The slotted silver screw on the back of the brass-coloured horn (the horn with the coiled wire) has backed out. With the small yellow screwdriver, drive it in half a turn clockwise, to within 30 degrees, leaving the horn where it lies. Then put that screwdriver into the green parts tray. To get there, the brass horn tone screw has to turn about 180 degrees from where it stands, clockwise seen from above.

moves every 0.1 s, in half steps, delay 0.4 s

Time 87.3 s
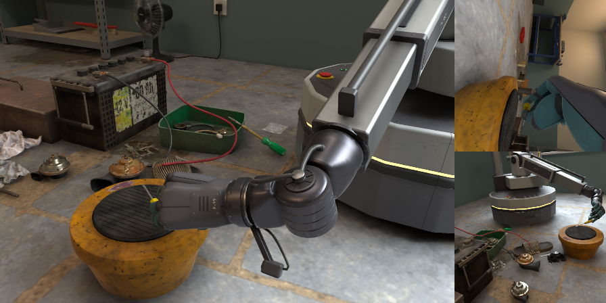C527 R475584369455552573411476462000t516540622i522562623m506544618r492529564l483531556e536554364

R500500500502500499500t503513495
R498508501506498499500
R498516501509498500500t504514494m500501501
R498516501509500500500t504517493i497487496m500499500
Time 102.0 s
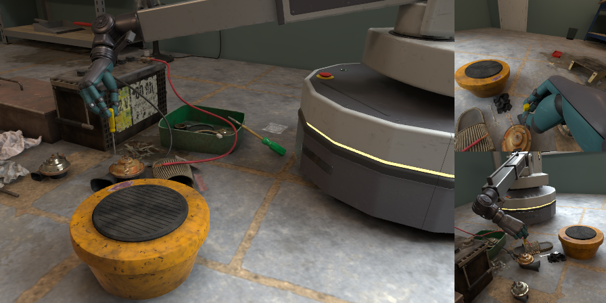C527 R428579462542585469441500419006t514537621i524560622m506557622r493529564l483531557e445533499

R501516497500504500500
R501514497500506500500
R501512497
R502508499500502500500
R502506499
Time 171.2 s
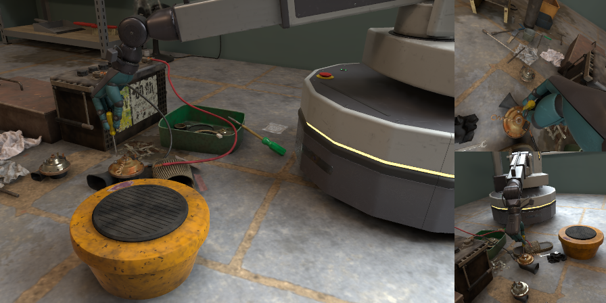C527 R429587464521594472410530532000t515541622i526560622m505545620r492529564l483531556e470528473

R500504500496490502500
hold
R500502500
Rt502517492
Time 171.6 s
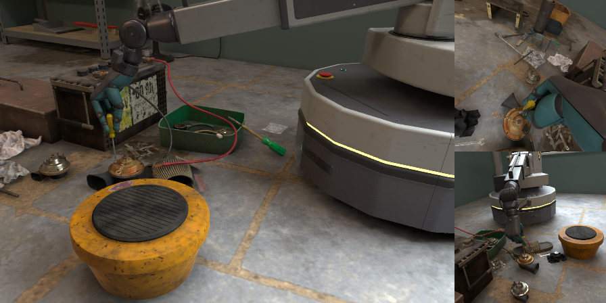C527 R429589464523593471406528517000t515541622i526560622m505545620r492529564l483531556e469530477

hold
hold
hold
R501502497
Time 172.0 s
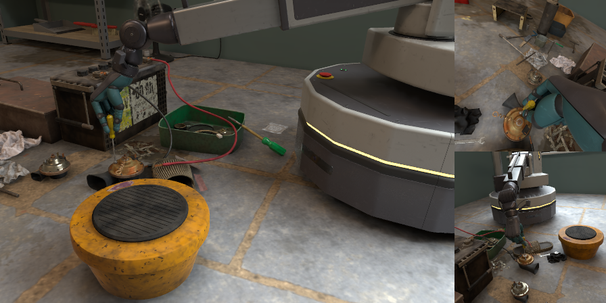C527 R429590464523593471405528514000t515541622i526560622m505544620r492529564l483531556e469531478

R501504497
hold
R500500500t502520490m500500499
Rt502521490i496488496
Rm500499499
Ri496486496
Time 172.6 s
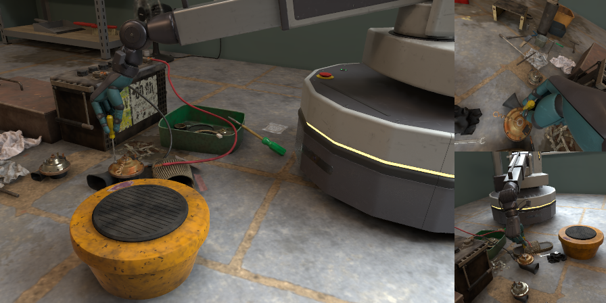C527 R429590464523593471405528514000t515541622i526560622m505544620r492529564l483531556e469531478

hold
hold
R500500500t502516492i496486496m500499500
R500498500t502516493i496487497m500500501
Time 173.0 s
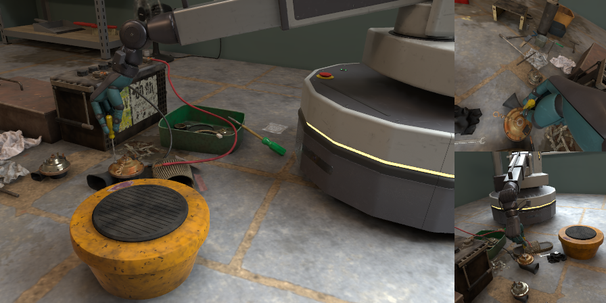C527 R429590463523593471405528514000t515543622i526562623m505546619r492529564l483531556e469531478

hold
R501498497
R501500497
hold
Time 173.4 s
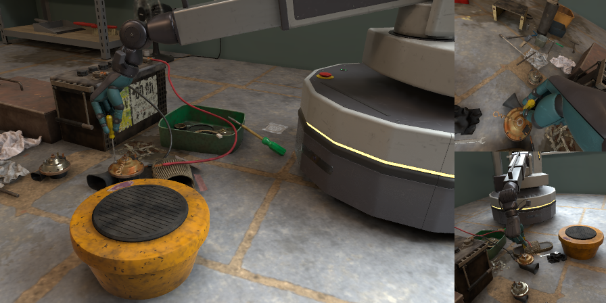C527 R429589464523593471405528514000t516543622i527561623m505545620r492529564l483531556e469531478

hold
hold
hold
R498500501
hold
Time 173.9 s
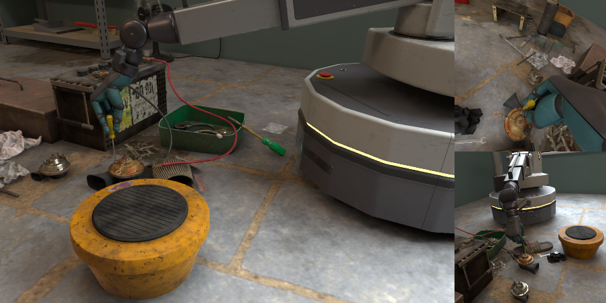C527 R429589463523593471405528514000t515542622i526561623m505545620r492529564l483531556e469530477

R500502500
hold
R500502500
R498504501
hold
R500500500t502518492m500500499
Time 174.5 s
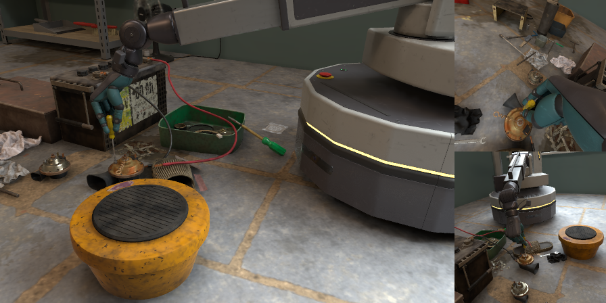C527 R429589463523593471405528514000t515542622i526561623m505545620r492529564l483531556e469531478

Rt502519491
hold
hold
hold
hold
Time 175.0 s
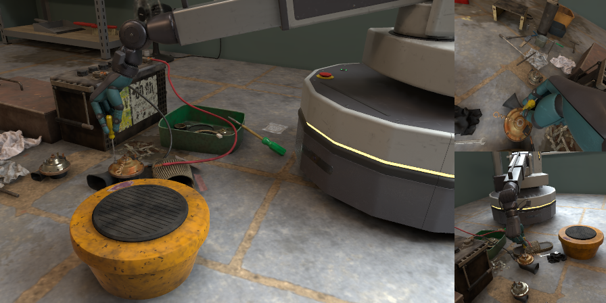C527 R429590463523593471405528514000t515542622i526561623m505545620r492529564l483531556e469531478

Rt502516493m500500501
R500502500
R500504500
R500504500
R500504500
hold
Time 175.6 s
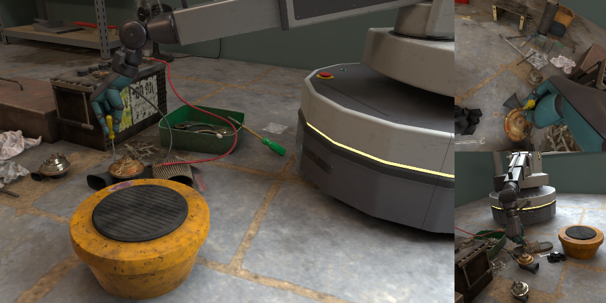C527 R429590463523593471405528514000t515542622i526561623m505545619r492529564l483531556e469531478

Rt502518492
Rt503520490i496487496m500499499
Rt503521489i496486496
R500504500500498500500t503522489m500498499
R500504500500488500500i495485496
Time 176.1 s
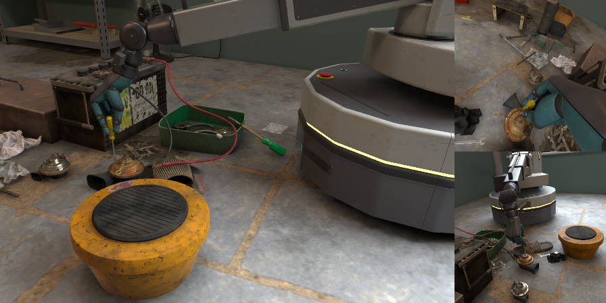C527 R429590463523593471405528514000t515542622i526561623m505545620r492529564l483531556e469531478

R500504500499478498500
R498504501499474498500
R498506501500474500500
R500506500500474500500
R499506498500474500500
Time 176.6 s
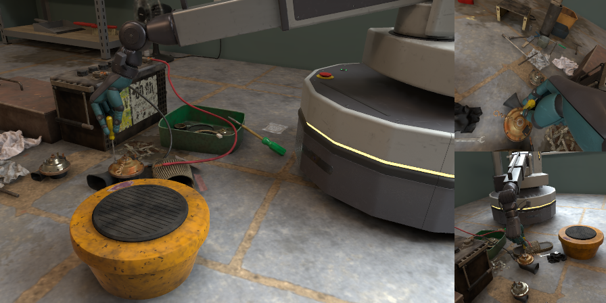C527 R429590463525593472404528508000t516542622i526561623m505545620r492529564l483531556e468531478

R499506498500484500500
hold
hold
R501504502502498499500t503526486i496483495m500497498
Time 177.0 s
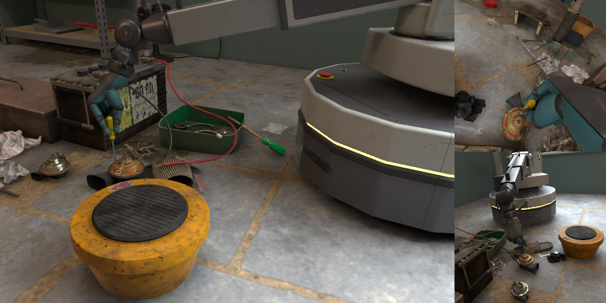C527 R429590464529593477404528490000t516542622i526561623m505544619r492529564l483531556e465532481

R500506500502492499500t505534478i495478492m499493495r500500499l501500502
R500508500500486500500t505535477m499492494
R500506500499488498500t504536476l501500501
Rt504534478m499493496
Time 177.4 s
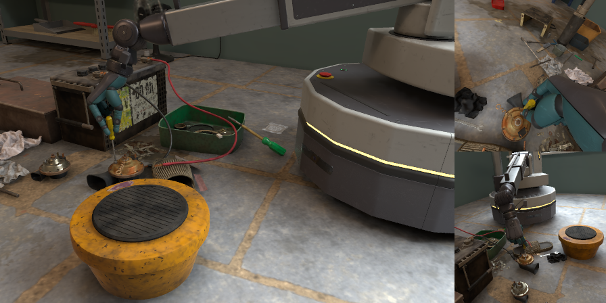C527 R429590463530593478405528485000t516542622i525561623m505544619r492529564l483531556e464532481

hold
hold
R499506498501494502500
R499508498501486502500
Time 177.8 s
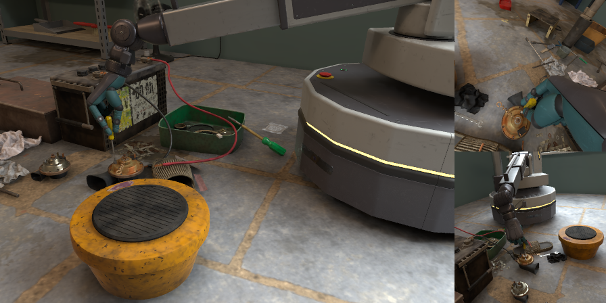C527 R429591464533592480407529479000t517545621i530557622m505542617r492529564l483531557e462532482

R499510498500484500500t505533478i489481493m500496497
hold
hold
R500510500
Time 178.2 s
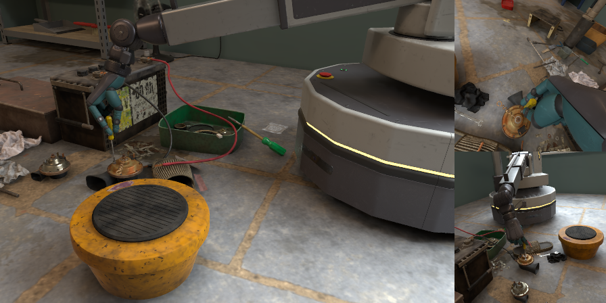C527 R429591464533593482407528476000t517545621i530557622m505541618r492529564l483531556e462532482

hold
hold
R499512498501500497500
R497512499506500490500t505534477i490481493m500498499
R497512499510498484500
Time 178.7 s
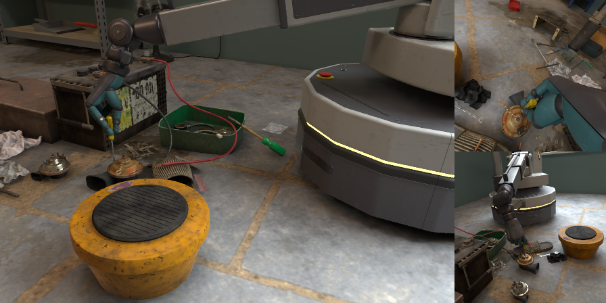C527 R429591464534592484409529471000t516544621i530556621m505540617r492529564l483531556e460532483

R499512498511498483500
R500512500509500486500
Ri497478492m500501500
R500502500t503527483i501481494m501512507
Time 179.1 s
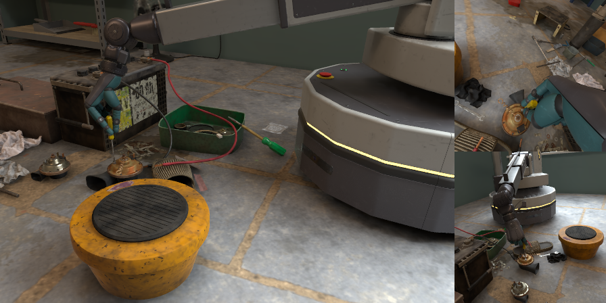C527 R429591464539591486410534472000t516545621i525557622m505541617r492529564l483531556e458532482

R500504500t502525485i502482495m501516510
hold
R497502499i496481493m501512507
hold
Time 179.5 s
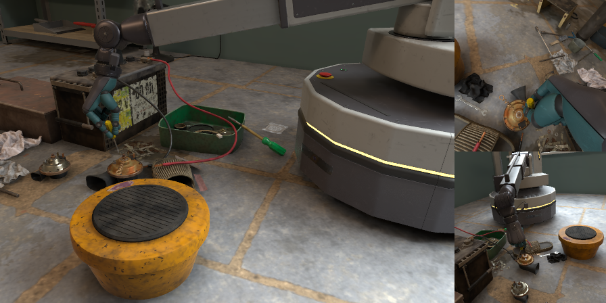C527 R429592464546588490413542474000t517546620i519561622m505535613r492529564l483531556e454532480

R500500500
Rt500523486i496480493m501510506
R500496500t499520489i497483495m501512507
R500486500t499517490i497485495
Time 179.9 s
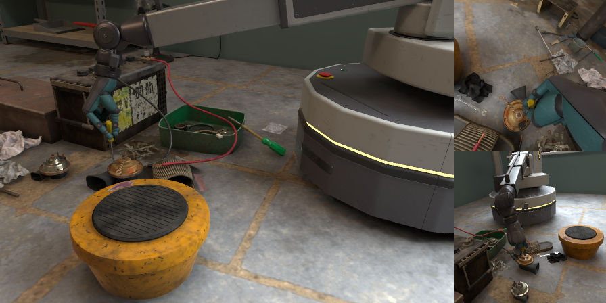C527 R429593464546588490413542474000t517547620i525561623m505539616r492529564l483531556e453532479

R500478500t499515492
R500476500t499514493i495486496
R500480500t498513493
R500486500t498512493i496486496
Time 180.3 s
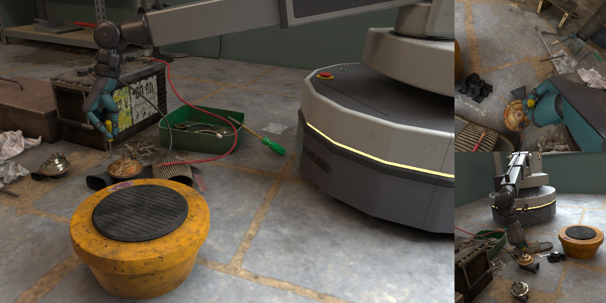C527 R429592464546588490413542474000t517548620i527561623m505540617r492529564l483531556e453532479

Rt498512494
R500498500t498511494i497486496
Ri496487496
hold
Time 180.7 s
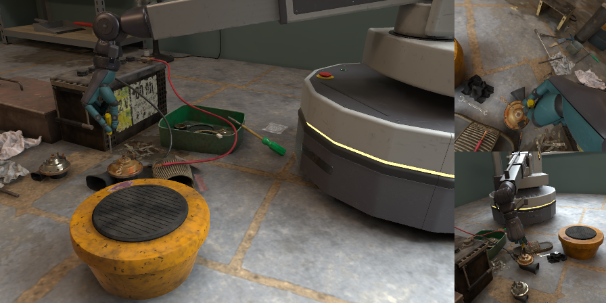C527 R429588464546588490413542474000t517547620i526561623m505540617r492529564l483531556e454528479

hold
R499500498498504496500
R500502496496510493500
R499502494496512493500
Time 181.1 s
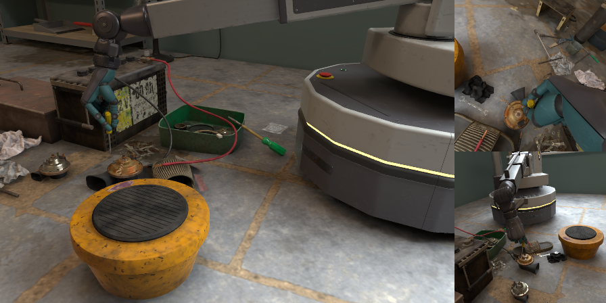C527 R429587464546588490413542474000t517547620i527560622m505540617r492529564l483531556e454527479

R499502494496512493500
R499502494495512494500
R501504493494512492500t497510495
R501504493494512492500
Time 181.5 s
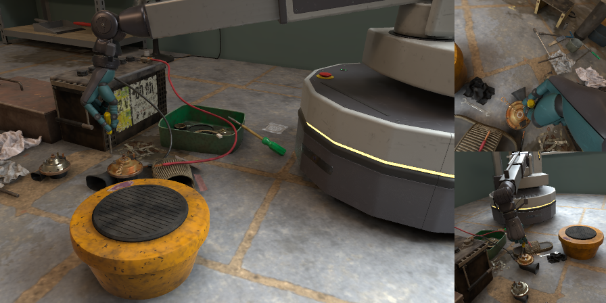C527 R429587463548587487413545477000t517547620i526560622m505540617r492529564l483531556e453528479

R500506491496510493500
R500508491497508495500
R500510491
hold
